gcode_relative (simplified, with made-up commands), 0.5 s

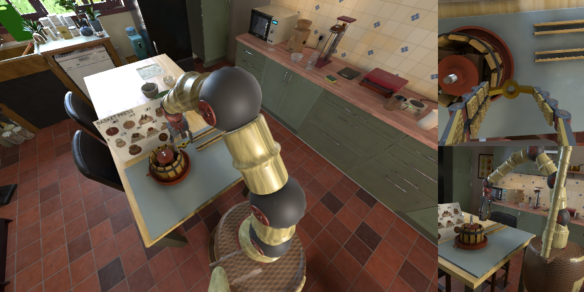R 568 195 219, 0 0 -100, 25 -97 0, 78. Base. Camera 46 171 911, 53 -19 -82, -33 -94 0

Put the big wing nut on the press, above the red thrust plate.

G91 G1 X-8.2 Y97.0 Z20.7 A0.1 B0.3 C0.5 S69.3
